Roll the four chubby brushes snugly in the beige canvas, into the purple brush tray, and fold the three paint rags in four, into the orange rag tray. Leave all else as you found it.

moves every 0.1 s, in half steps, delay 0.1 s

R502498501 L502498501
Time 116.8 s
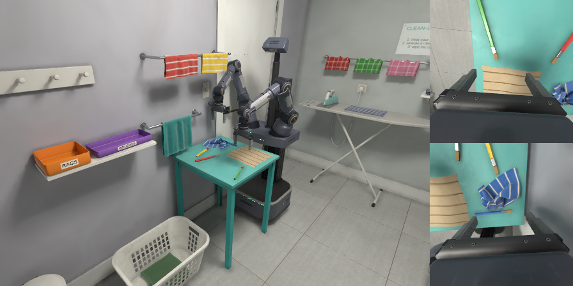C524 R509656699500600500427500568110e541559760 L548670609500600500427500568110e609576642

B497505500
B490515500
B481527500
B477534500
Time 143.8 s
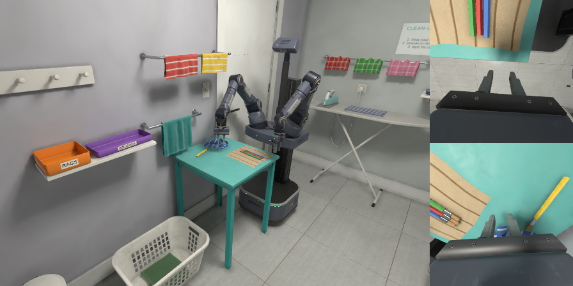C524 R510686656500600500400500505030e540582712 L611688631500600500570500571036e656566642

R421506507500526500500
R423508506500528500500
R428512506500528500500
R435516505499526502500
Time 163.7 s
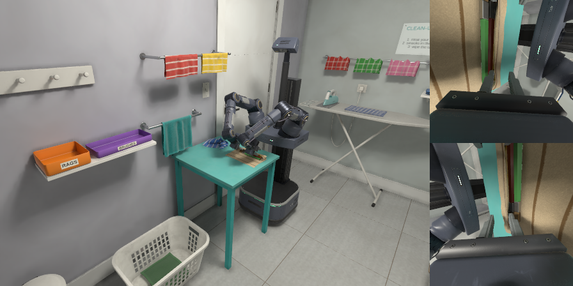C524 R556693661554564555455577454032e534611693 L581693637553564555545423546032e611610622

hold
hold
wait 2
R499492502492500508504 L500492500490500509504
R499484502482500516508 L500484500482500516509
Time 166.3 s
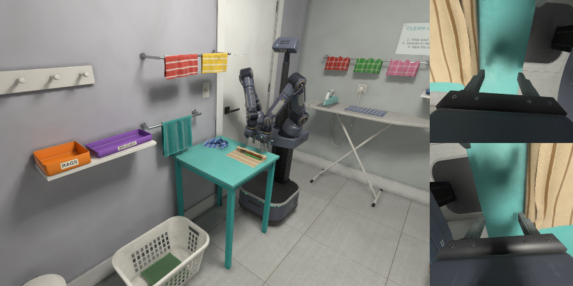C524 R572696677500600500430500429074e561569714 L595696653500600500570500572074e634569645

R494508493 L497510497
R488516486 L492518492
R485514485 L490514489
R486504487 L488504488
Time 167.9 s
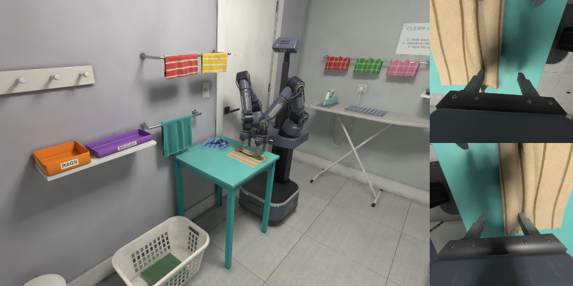C524 R561699666500600500430500429074e554575709 L586698643500600500570499572074e630575639

hold
hold
R500498500
hold
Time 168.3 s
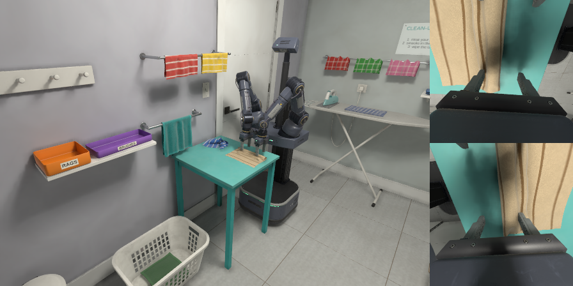C524 R561699666500600500430500429074e554575709 L586698643500600500570500572074e630575639

R498500488 L494502493
R497502477 L487506486
R496508470 L482510481
R494510469 L484512482
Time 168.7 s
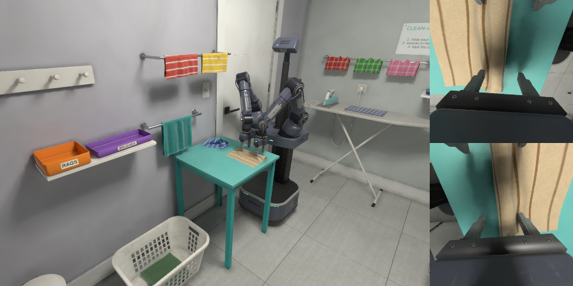C524 R561700662500600500430500429074e554577706 L583700640500600500570500572074e628577637

R493512475 L487512486
R495514482 L490514489
R497514492 L493514495
R499514497498500499496 L498512499499500502496
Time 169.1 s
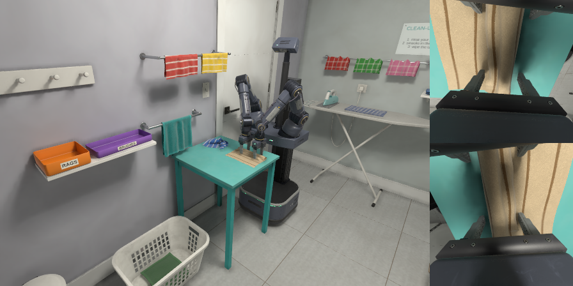C524 R559702658500600500430500429074e553580703 L581702638500600500570499572074e626579636

L502508501
R501502503500500500500
R503500503 L501500503
R503500503500500500496 L501498503500500500496
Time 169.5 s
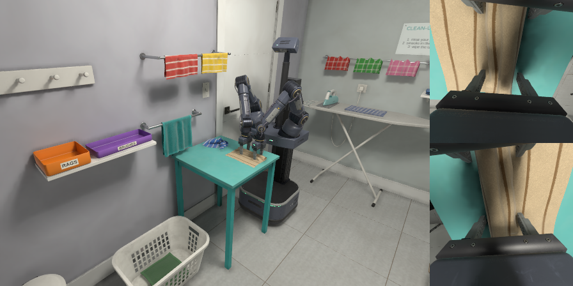C524 R559704658500600500430500429070e553581702 L581704637500600500570500572070e625580635

R502498505 L501498503
R502498505500500500496 L501498503500500500496
hold
R502498501500500500496 L501500503500500500496
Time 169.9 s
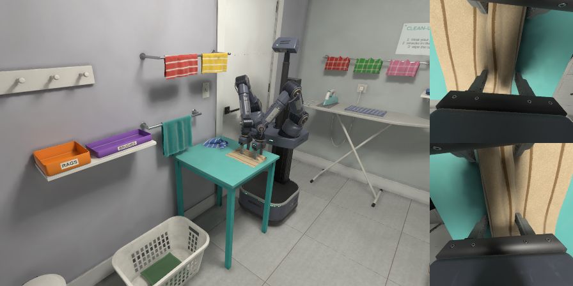C524 R560704658500600500430500429062e553581702 L581704638500600500570500572062e625580635

hold
R502498501500500500496 L502498501500500500496
hold
R500500500499500502496 L499498502500500500496
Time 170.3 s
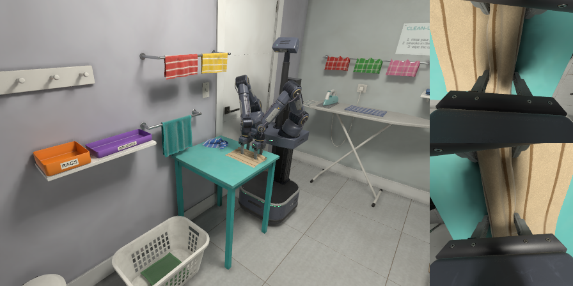C524 R560704658500600500430501429054e553581702 L581704638500600500570500572054e625580635

hold
R501500503500500500496 L502500501500500500496
R501498503 L502498501
R501498503500500500496 L502498501500500500496
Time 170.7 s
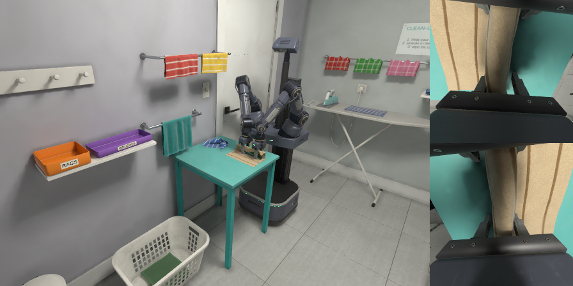C524 R560704658500600500430500429046e553581702 L581704638500600500570500572046e625580635

hold
R500498500500500500496 L499500502500500500496
R500498500
R502500501500500500496 L502498501500500500496
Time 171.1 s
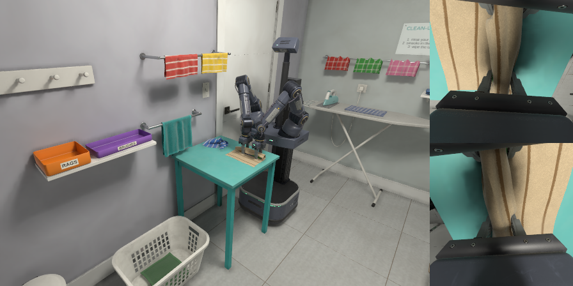C524 R560704658500600500430500429038e553581702 L581704638500600501570500572038e625580635

L502498501
R501498503500500500496 L502498501499500502496
R499498502
R499498502500500500496 L499498502498500499496
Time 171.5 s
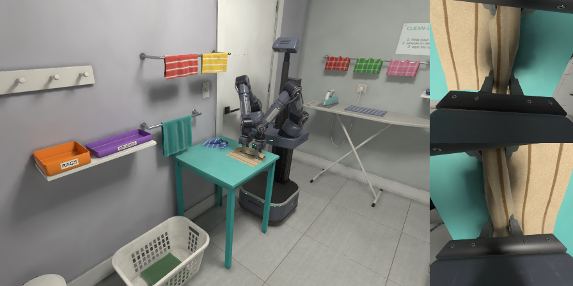C524 R560704658500600501430500429030e553581702 L581704638499600500570500572030e625580635

L499500502
R502500501498500499496
hold
R502498501500500500496 L501498503500500500496
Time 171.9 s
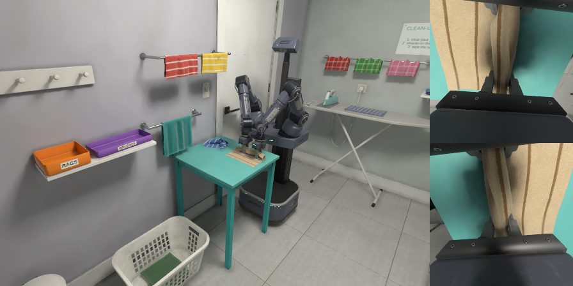C524 R560704658500600500430500429026e553581702 L581704638500600500570500571029e625580635

hold
hold
R497500497
hold
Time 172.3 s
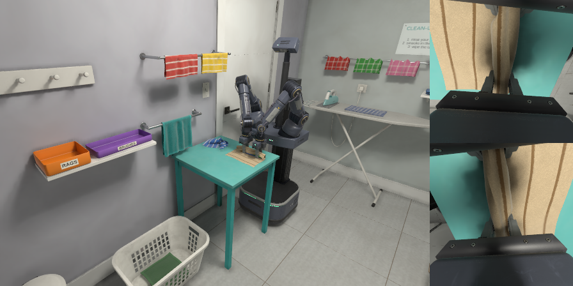C524 R560704659501600501430501428026e553581702 L582704639501600500570499571028e625580635

hold
hold
hold
hold
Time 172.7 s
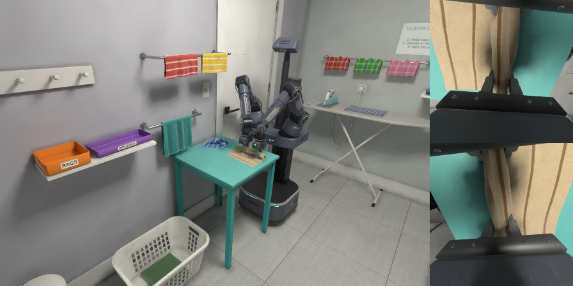C524 R560704659501600501430501428026e553581702 L582704639501600500570499571028e625580635

hold
hold
hold
hold
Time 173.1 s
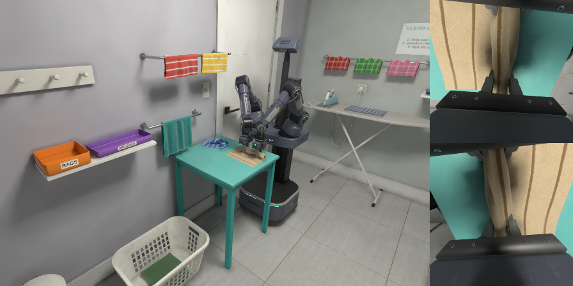C524 R561704659501600501430502428026e553581702 L582704639501600500570499571028e625580635

hold
hold
hold
hold
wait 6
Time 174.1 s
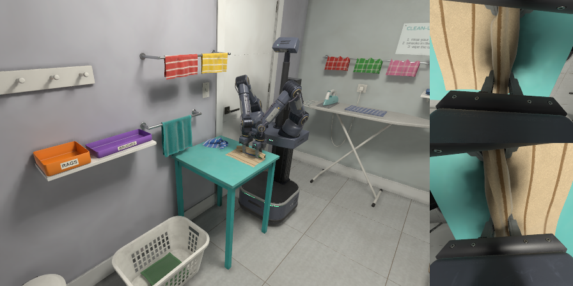C524 R561704659501600501430502428026e553581702 L582704639501600500570499571028e625580635

hold
hold
hold
hold
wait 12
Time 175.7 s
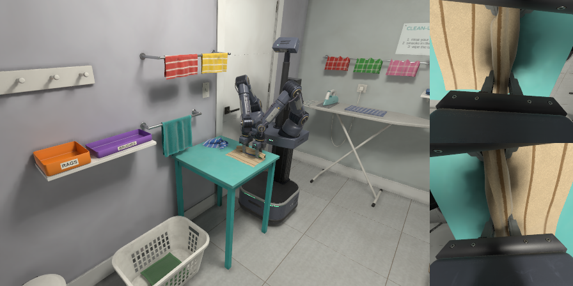C524 R561704659501600501430502428026e553581702 L582704639501600500570499571028e625580635

hold
hold
hold
hold
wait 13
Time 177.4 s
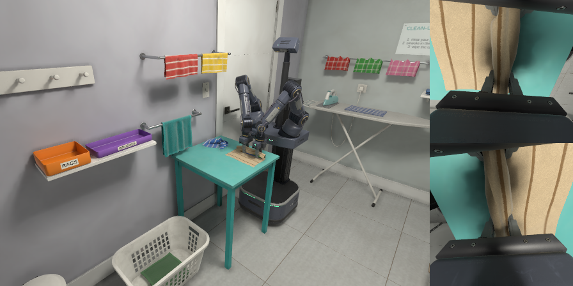C524 R561704659501600501430502428026e553581702 L582704639501600500570499571028e625580635

hold
hold
hold
hold
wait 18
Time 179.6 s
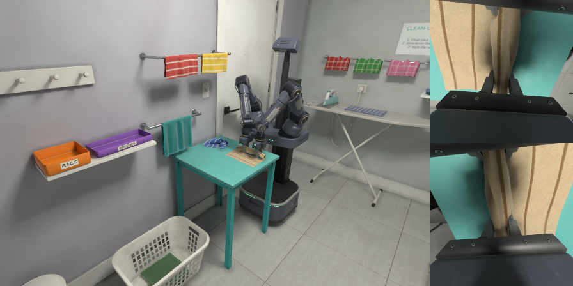C524 R561704659501600501430502428026e553581702 L582704639501600500570499571028e625580635

hold
hold
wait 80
R492496492508500492500 L493498491509500493500
R491492490519500482500 L493494491519500482500
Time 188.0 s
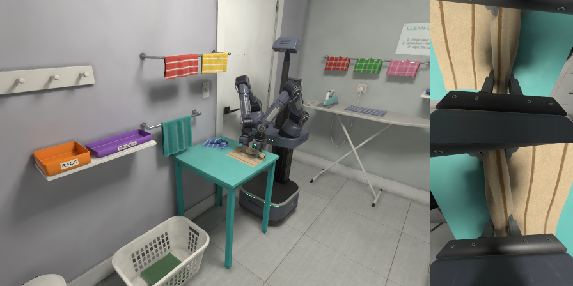C524 R561704659501600502430502428026e551582702 L582704639502600501570498571028e625581634

R491492490523502477500 L491492490525500478500
R492492492524500475500 L494490493525500476500
R498492499525500476500 L500490500526500474500
R499490502524500475500 L499490502525498476500
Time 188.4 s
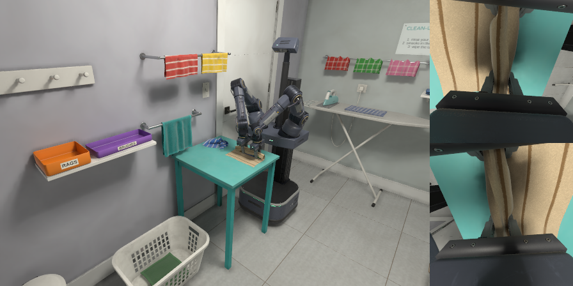C524 R559702657518596519433527431026e542590700 L580702637518597519568474569028e623590627

R500490500524500475500 L499490502525500476500
R498492499525500476500 L498492499525500476500
R497494497525500476500 L496494498525500476500
R497494497525500476500 L496494498525500476500
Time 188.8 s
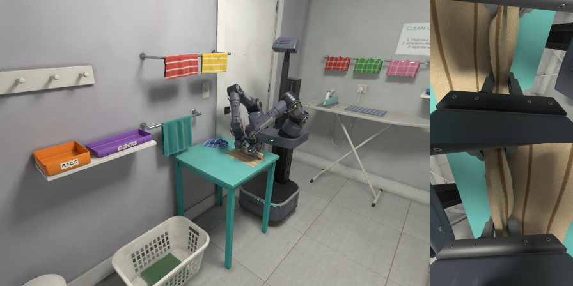C524 R559701657535587536439550438026e537601696 L580701637534587536561450562029e618600623

R497494497525500476500 L497492497526500474500
R499494497525502476500 L497492497526500474500
R497494497524502475500 L496494498525500476500
R496494498522500479500 L498496499523500477500
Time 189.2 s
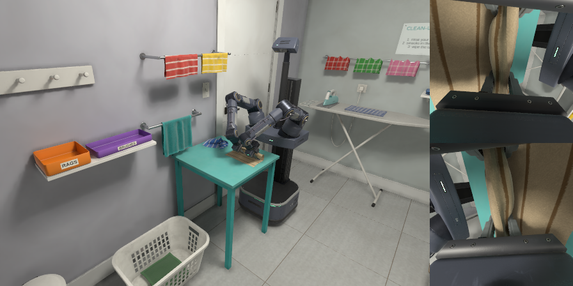C524 R558700656548573549449569448026e536612692 L579699636548573549551432552029e613609621

R498496499514500487500 L500496500515500485500
hold
hold
hold
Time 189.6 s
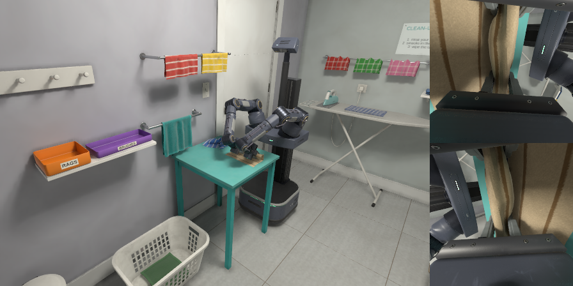C524 R557699656555561556457579456026e536621688 L579699635555562557543421544029e609618621

hold
hold
hold
hold
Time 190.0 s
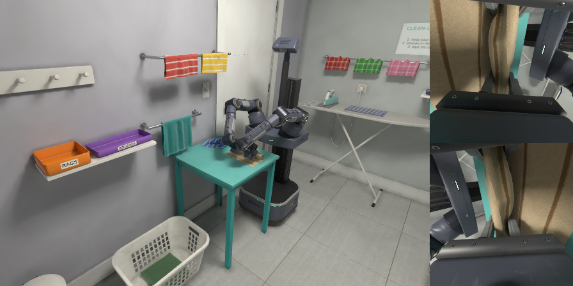C524 R557699656555561556457579456026e536621688 L579699635555562556543421544029e609618621

hold
R502496501500500500510
R504492502500500500521
R504488502497500503500
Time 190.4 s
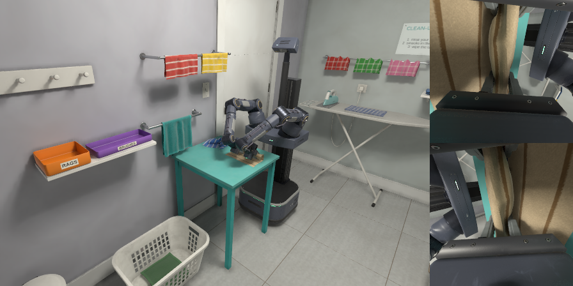C524 R557699656555561557457579456026e536621688 L579699635555562556543421544028e609618621

R502488501493500506534
R500488500486500512500
R502492501481500518530
R500496500477500523500
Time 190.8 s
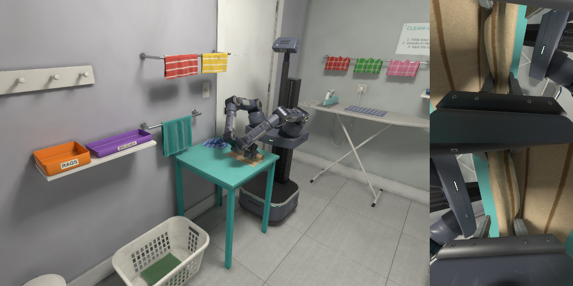C524 R558697656551568552452573451062e536612691 L579699635555562557543421544029e609618621

R496500498475500524511
R497502497472500525500
R497504497471500527507
R497508497473500528500
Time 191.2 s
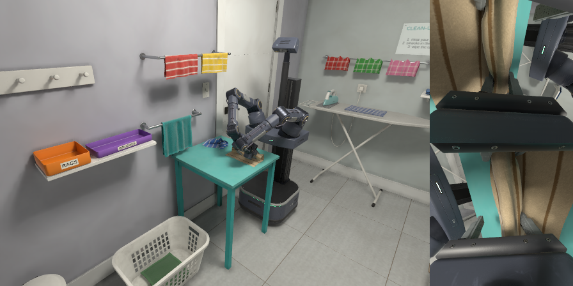C524 R557697655537585538441553439087e538599697 L579699635555562556543421544029e608618621

R497510497473500528504
R496512498474500526500
R496514498474500526500
R497516497471500527500
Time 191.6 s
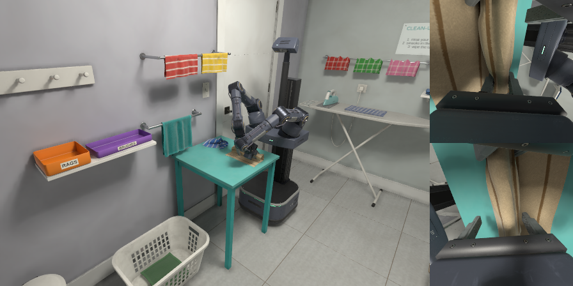C524 R556700654519596520432527432091e543589701 L579699635555562556543421544029e608618621

R497514497471500527500
R496508500473500528500
R497502503474500526500
R500494504474500526500
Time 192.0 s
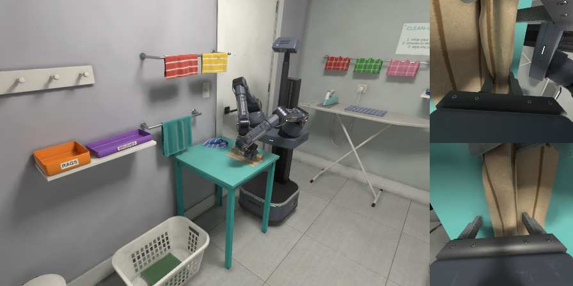C524 R555702654502600502430503429091e549583702 L579699635555562556543421544029e608618621

R503490503475500524500
R502490501483500514500
hold
R499498502499500502500
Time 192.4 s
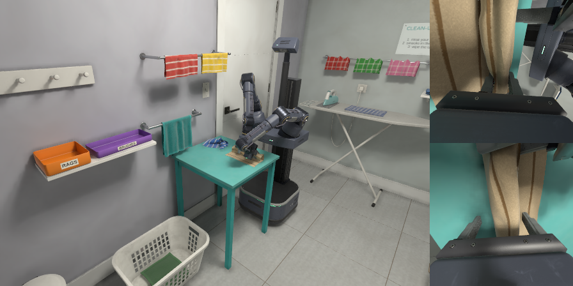C524 R555701654486598485431479430091e563576702 L579699635555562556543421544029e608618621

hold
hold
hold
hold
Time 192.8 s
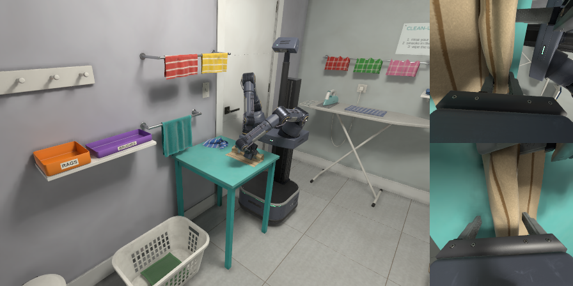C524 R555701654485598485431479430091e564576702 L579699635555562556543421544029e608618621

hold
hold
hold
hold
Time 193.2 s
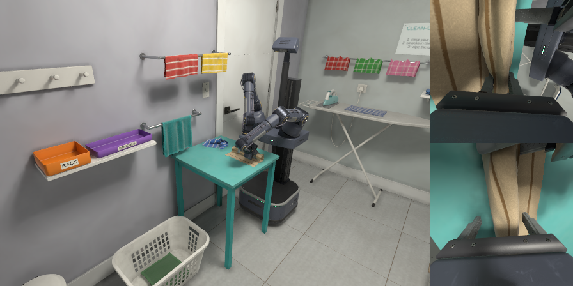C524 R555701654485598485431479430091e564576702 L579699635555562556543421544029e608618621

hold
hold
hold
hold
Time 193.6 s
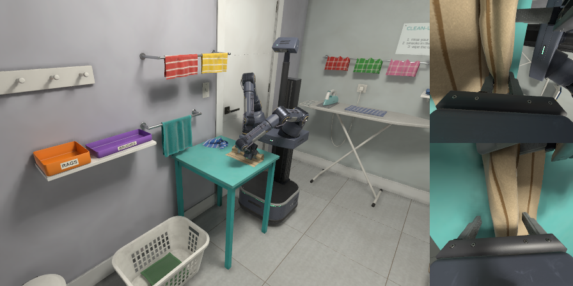C524 R555701654485598485431479430091e564576702 L579699635555562556543421544029e608618621

hold
hold
hold
hold
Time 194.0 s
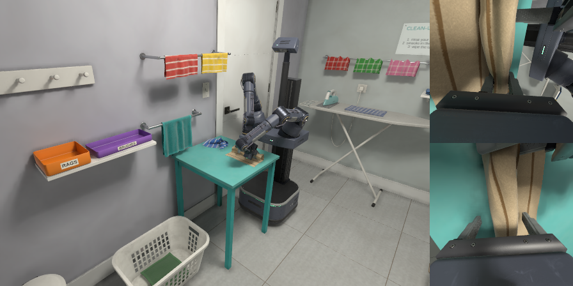C524 R555701654485598485431479430091e564576702 L579699635555562556543421544029e608618621

hold
hold
hold
hold
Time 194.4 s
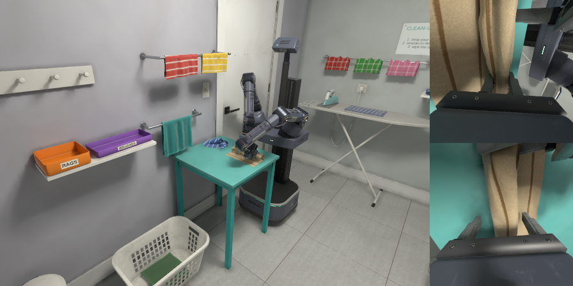C524 R555701654485598485431479430091e564576702 L579699635555562556543421544029e608618621

hold
hold
hold
hold
